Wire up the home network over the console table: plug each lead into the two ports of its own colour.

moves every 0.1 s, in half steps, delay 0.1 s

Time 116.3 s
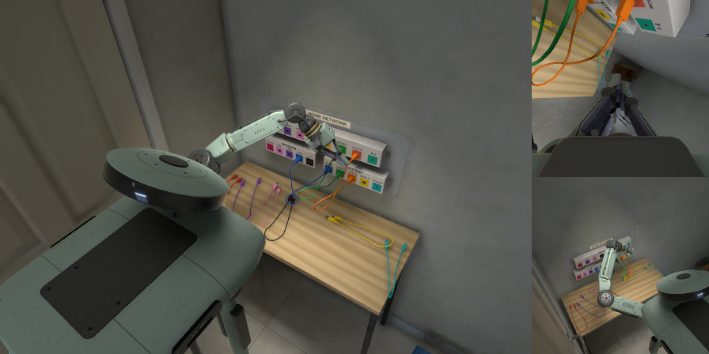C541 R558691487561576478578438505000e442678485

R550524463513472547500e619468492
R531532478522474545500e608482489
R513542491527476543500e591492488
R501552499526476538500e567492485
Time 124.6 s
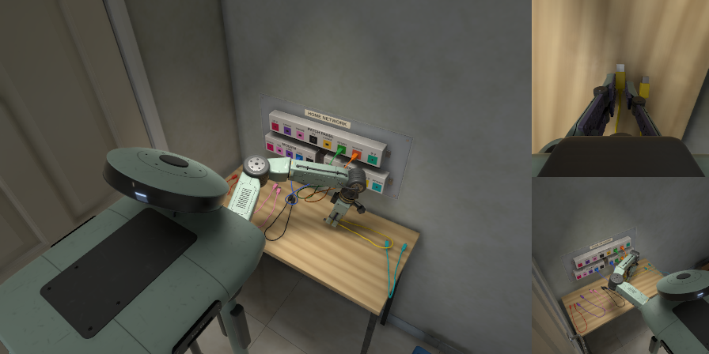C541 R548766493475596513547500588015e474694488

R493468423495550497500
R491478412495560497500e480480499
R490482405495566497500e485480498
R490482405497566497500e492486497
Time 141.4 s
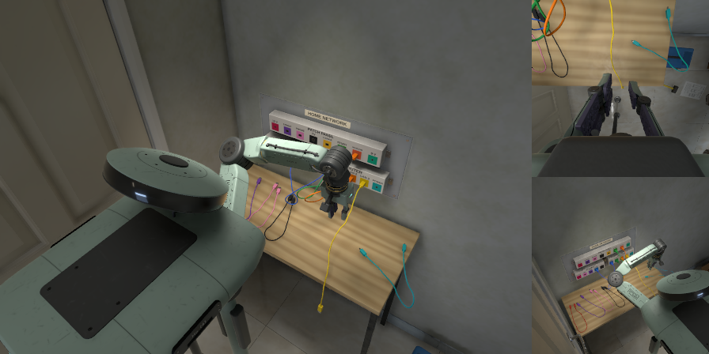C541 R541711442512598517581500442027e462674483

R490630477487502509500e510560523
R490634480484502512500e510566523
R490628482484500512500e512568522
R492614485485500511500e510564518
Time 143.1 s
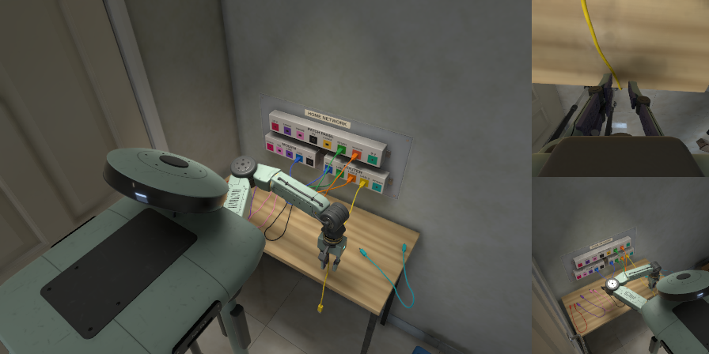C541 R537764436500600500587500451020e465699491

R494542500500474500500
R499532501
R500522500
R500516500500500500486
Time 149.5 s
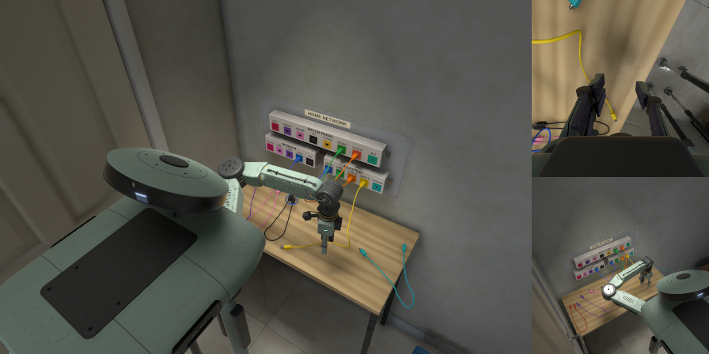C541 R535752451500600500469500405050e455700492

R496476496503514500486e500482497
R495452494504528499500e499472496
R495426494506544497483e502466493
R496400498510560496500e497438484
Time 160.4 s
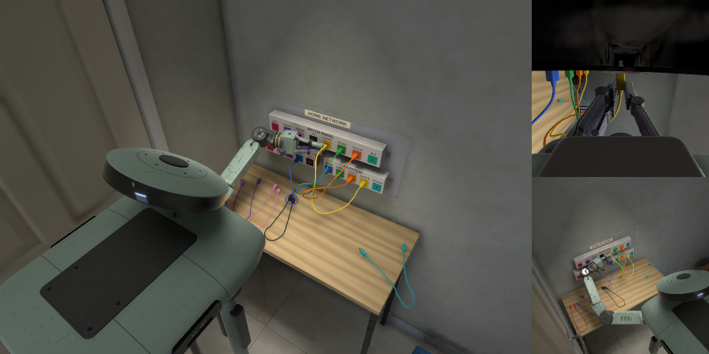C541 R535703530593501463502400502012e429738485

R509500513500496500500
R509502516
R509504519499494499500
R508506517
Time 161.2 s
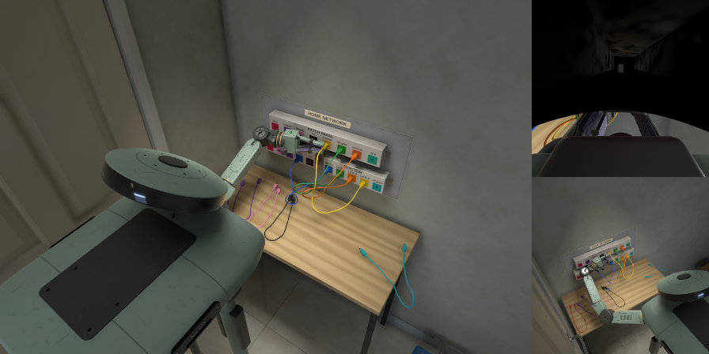C541 R537703532593501464501400501012e431738486

R500500500500500500515
R499500499
hold
hold
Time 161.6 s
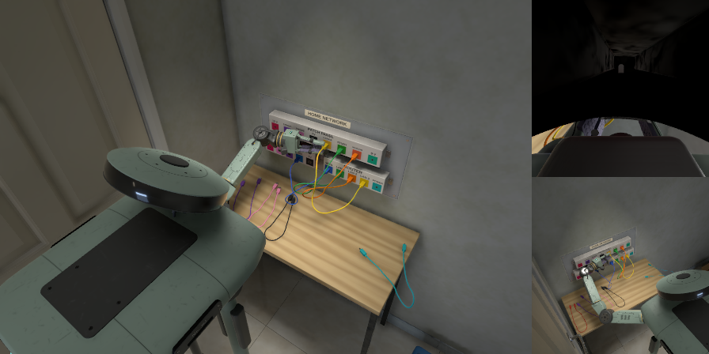C541 R537703532593501464501400501027e431738486

R499500499
R493500498
R483500499
R468500497
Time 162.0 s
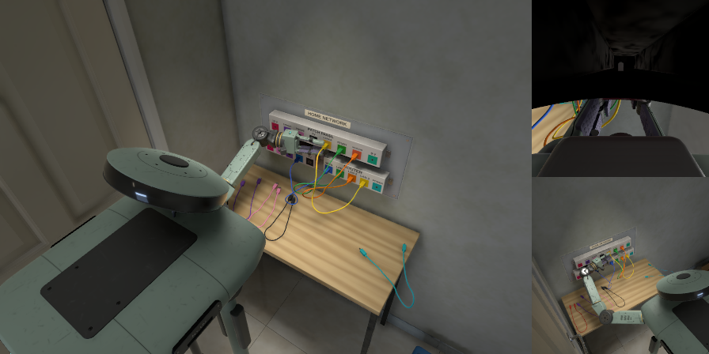C541 R535703531593501464501400501027e430738486

R456498493501500501500
R451490485504500507500e455486489
R455480473506500516500
R467468457511500530500
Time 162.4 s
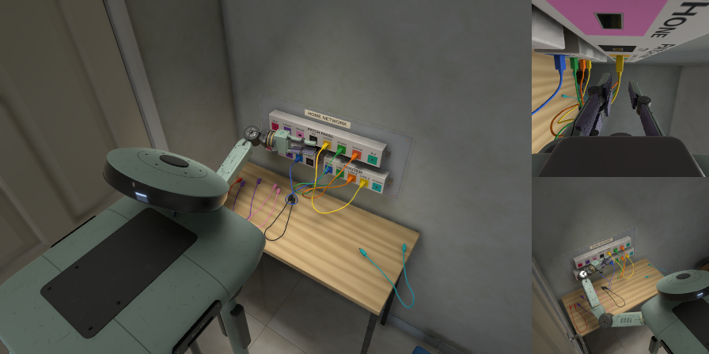C541 R525701528593507465507400499027e421736483

R479458444515500540500
R498456432517500546500
R519462429519500545500e484384503
R548472425519500542500e503384503
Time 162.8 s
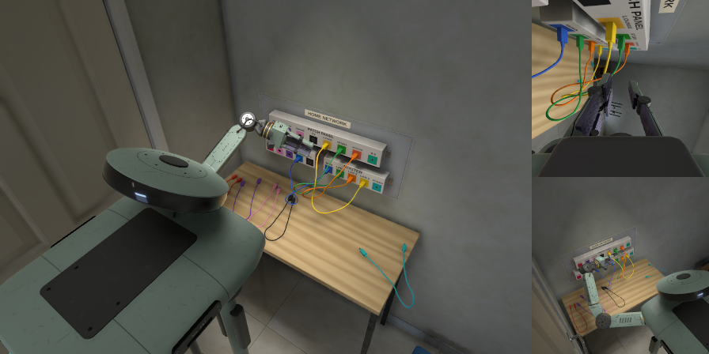C541 R525692515586540468538408487027e414715483

R569482424516500536500e524400506
R589494423515500529500e546410510
R600498426516498526500e558414507
R605500425514498525500e572414505
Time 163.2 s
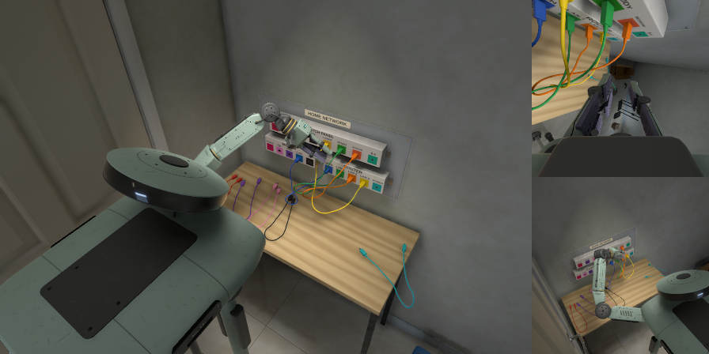C541 R543690498574563475559422477027e423694485

R605500422516498524500e586412500
R603502423516498524500e601424498
R603504426516498524500e623456505
R597510432516498526500e639482505
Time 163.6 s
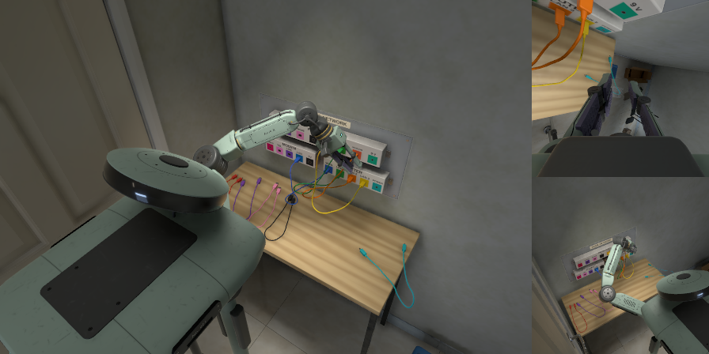C541 R565691482561578484572438470027e445679485

R587518438520496531500e645492497
R568532450524494535500e638492483
R552546462525494540500e626490473
R540560472526496541500e610484463
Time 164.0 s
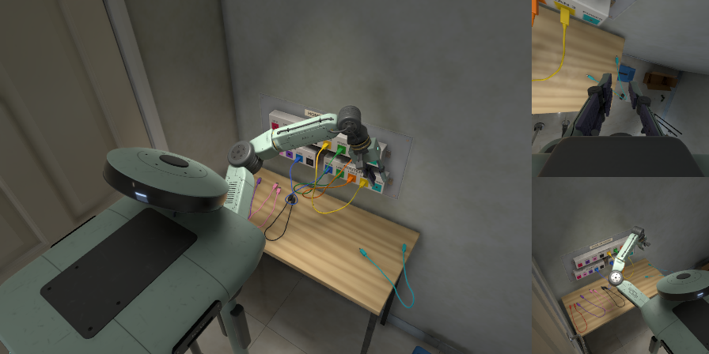C541 R580697471538593499586464464027e475677482

R532568476526496538500
R532578476520496528500
R538590471513498518500
R544600468504500507500e549534491
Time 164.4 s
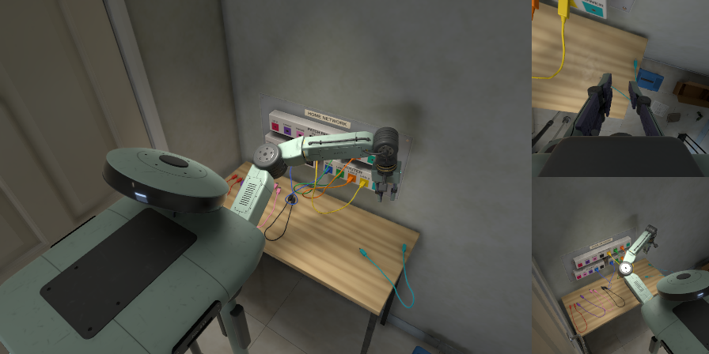C541 R588715465516598514592490463027e493677476

R549608464499502499500e541546498
R550610463499500499500e547550493
R553612463500500503500e555552483
R551600473504500507500e565546471
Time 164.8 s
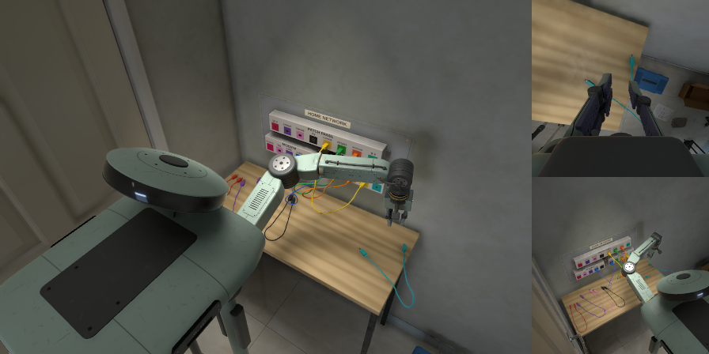C541 R599738457514598514593492463027e504687473

R549588486507500510500e564544464
R545564502505500509500e556532463
R539540516503500506500
R527518521
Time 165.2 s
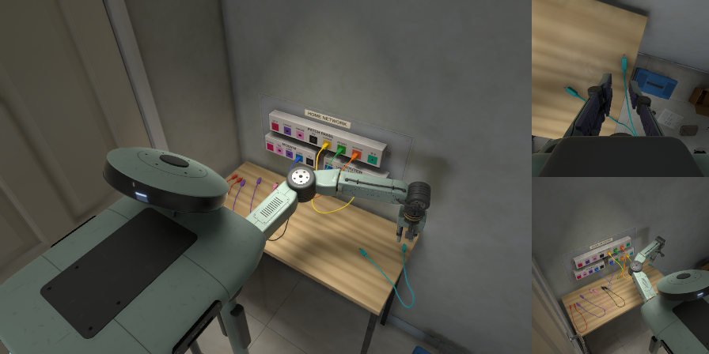C541 R609753457507598518593500463027e516695465

R517506519
R509498513501500499500
hold
R500500500
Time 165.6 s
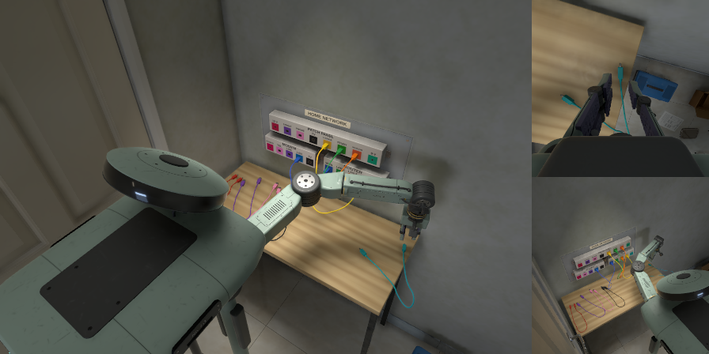C541 R611754460507598518593500463027e518696464

hold
R500502500
R500512500
R500528500503500500497
R500544500504498499500
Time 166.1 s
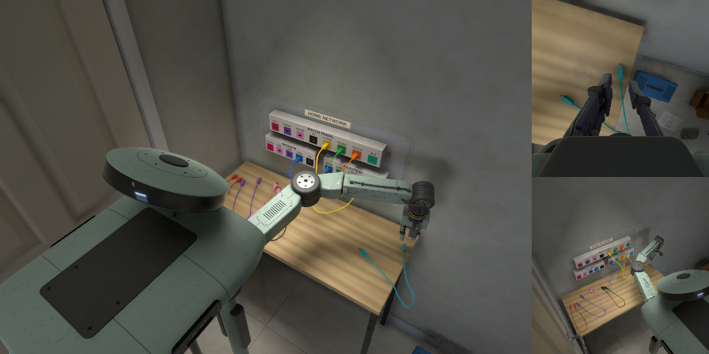C541 R611755460507598519593500463027e518697464

R503554500e500520503
R501556501501498499500
R500550500501498499500
R500540500
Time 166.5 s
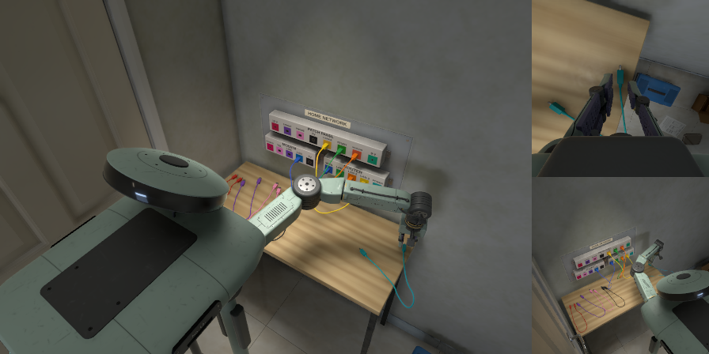C541 R612767460508598521593500464024e518702465

R500530500501500499500
R500522500
R500514500
R500506500
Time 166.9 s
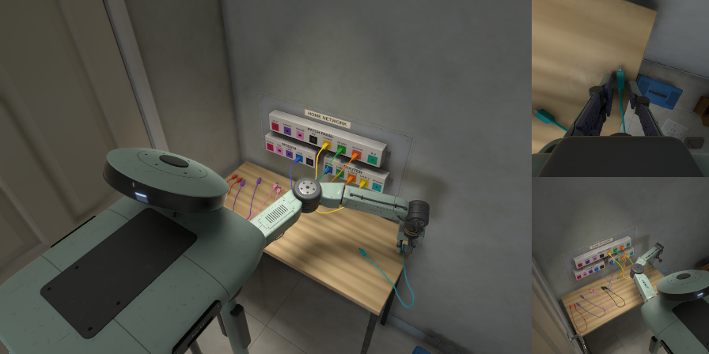C541 R612773460508597522593500465024e518705465

hold
R500500500500500500476
hold
R500500500
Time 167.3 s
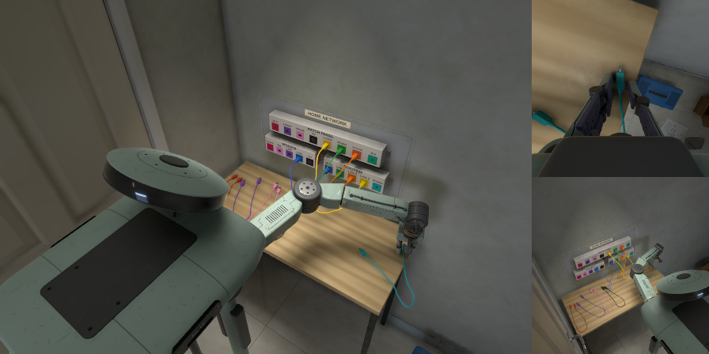C541 R612774460508597522594500465020e518705465

hold
hold
hold
hold
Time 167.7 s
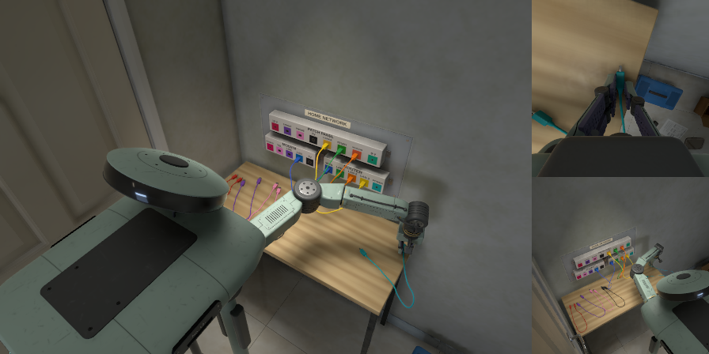C541 R612774460508597522594500465012e518705465

hold
hold
hold
R500492500
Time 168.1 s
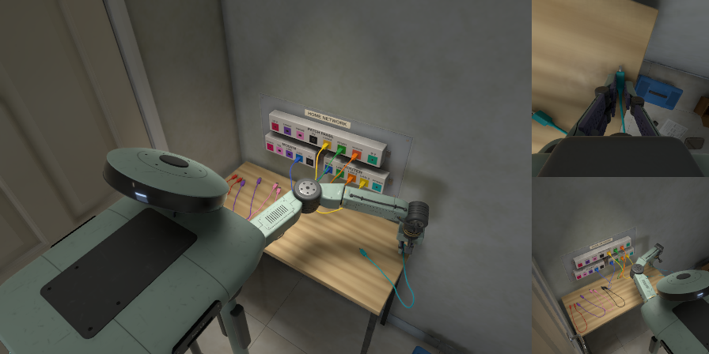C541 R612774460508597522594500465012e518705465

R500482500
R497466497e499474499
R495452494
R487438485
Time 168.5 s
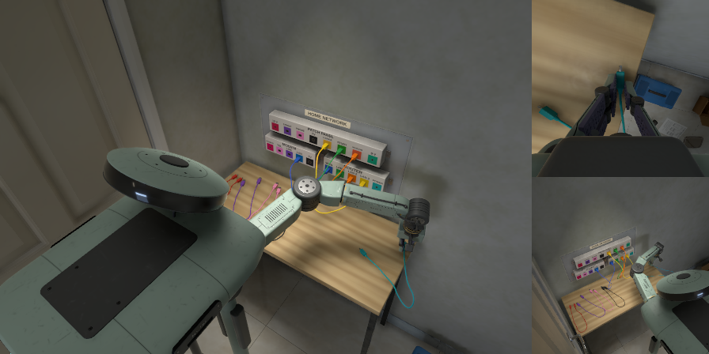C541 R611768459509597522593500465012e518703465

R479430476499502501500
R470420476499504501500
R466412480499506501500e472452511
R456410496497510500500e456446520
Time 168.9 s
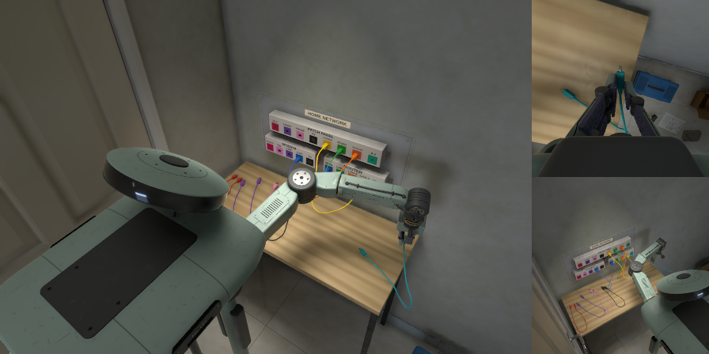C541 R605750454509597521592499462012e513692468

R447410516497514500500e445450528
R430420536497516500500e426458540
R418434547499516501500e415468544
R408444556500516503500e406474544
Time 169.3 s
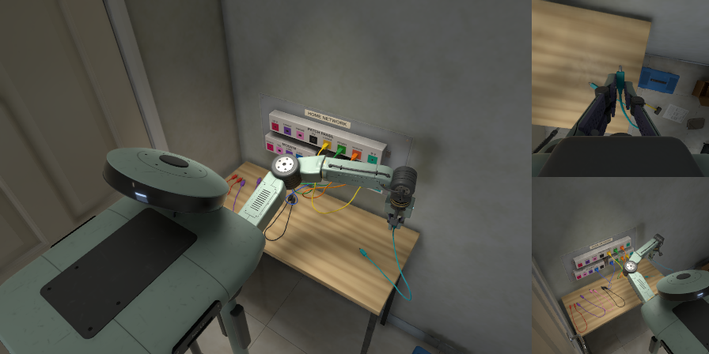C541 R591733460512597519588498452012e497683476

R406452557498516504500e403478539
R419464557500512503500
R437472559501510504500
R470488559500508503500
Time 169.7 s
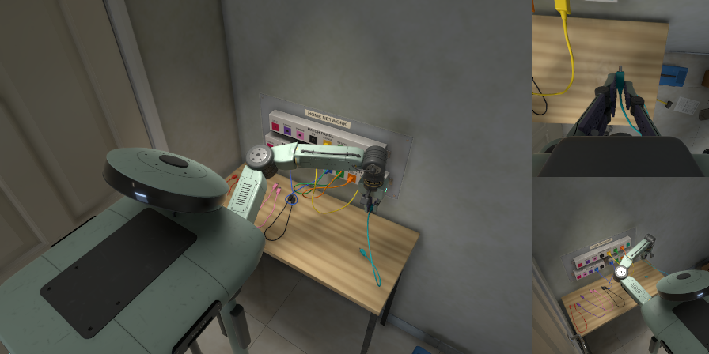C541 R574724473513598518582500443012e479680482

R500502559
R524514559501502501500e516510499
R535520557e527508494
R537518550
